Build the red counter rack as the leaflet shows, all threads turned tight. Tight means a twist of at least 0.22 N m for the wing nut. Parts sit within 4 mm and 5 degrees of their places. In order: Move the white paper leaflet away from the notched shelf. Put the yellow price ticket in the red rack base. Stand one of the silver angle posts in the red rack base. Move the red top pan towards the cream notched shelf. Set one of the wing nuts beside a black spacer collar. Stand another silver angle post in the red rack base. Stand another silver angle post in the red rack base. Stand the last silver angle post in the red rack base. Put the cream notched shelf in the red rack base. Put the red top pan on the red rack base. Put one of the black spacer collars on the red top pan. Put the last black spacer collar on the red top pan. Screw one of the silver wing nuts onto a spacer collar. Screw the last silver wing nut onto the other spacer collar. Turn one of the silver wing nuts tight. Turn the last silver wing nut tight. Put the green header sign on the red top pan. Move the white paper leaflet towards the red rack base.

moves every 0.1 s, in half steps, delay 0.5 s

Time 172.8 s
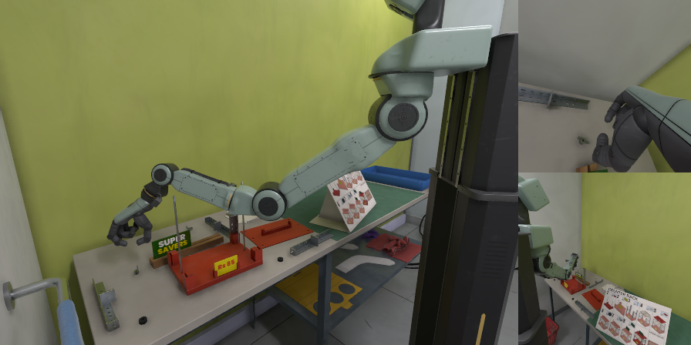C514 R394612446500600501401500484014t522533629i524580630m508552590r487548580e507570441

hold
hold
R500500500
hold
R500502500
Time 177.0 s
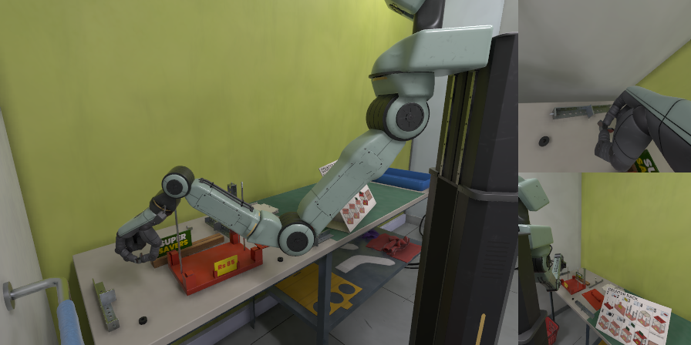C514 R418606413498600502401498511002t522540628i524569630m508554577r486551568e522588422

R518546491499502498500
R505534497t501502500i501497499
R500518500m500499502r500499502
Rm500499503r500499503
Rt500502499m500499504r500499503
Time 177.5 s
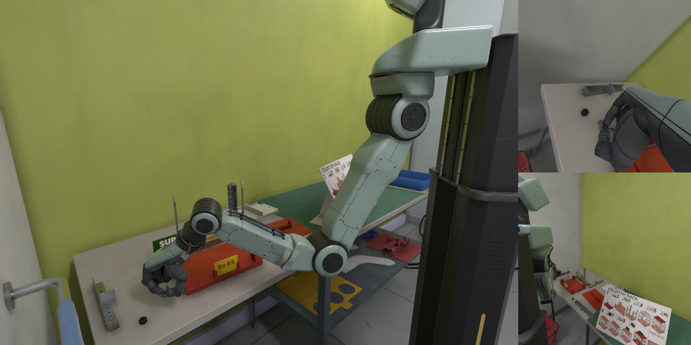C514 R437623402499600500403499525002t522540628i524569630m508554577r486551568e543601417

R501500502r500499503
hold
R500500500
R499504498
R499514498499502498500
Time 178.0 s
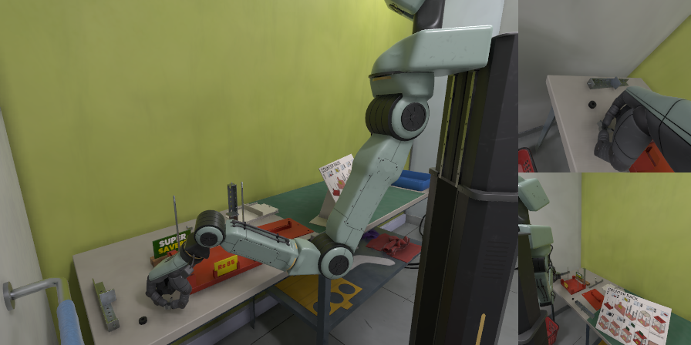C514 R438629401500600500403500526002t523540629i525569630m508553579r487550570e547603417

R500520500
R498518501
R500514500
R500510500
R500506500
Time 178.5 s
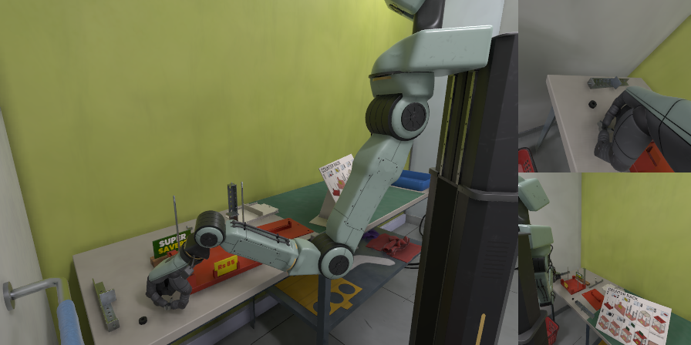C514 R438630401500600500403500526002t522539629i525569630m508553581r487550573e547603417

hold
R501502502
hold
hold
Rt500501500i500499500m500500501
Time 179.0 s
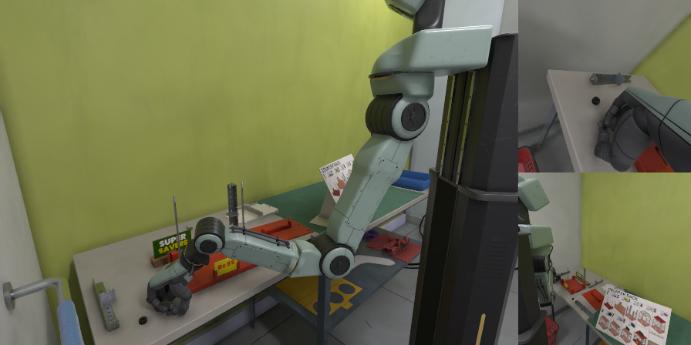C514 R438634401500600500404501526002t522539629i525569630m508553581r487550573e548603417

Rt500500501i500499500m500500501
Rt500499500i500501500m500500499
Rm500500499
R500502500t500498500i500502500
Rt500498500
Rt500494500i499506500m500500501
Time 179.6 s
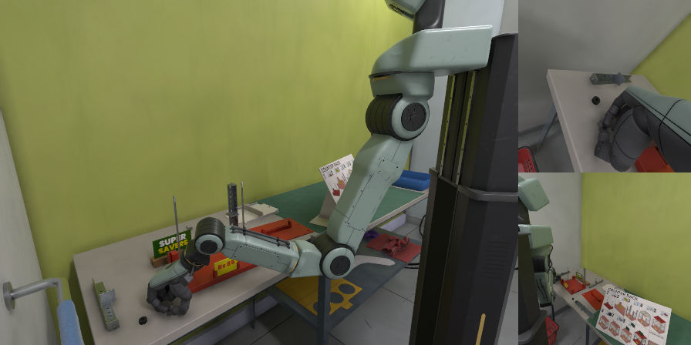C514 R438634401500600500404500526002t522539629i525568630m508553581r487550573e548603417

Rt500491500i498512500m500500504r500499503
Rt500491501i498513500m500500506r500499505
Rt500495500i498510500m500500506r500499505
R500490500t500501500i499504501m500500505r500500504
R500474500t500501500i500500501
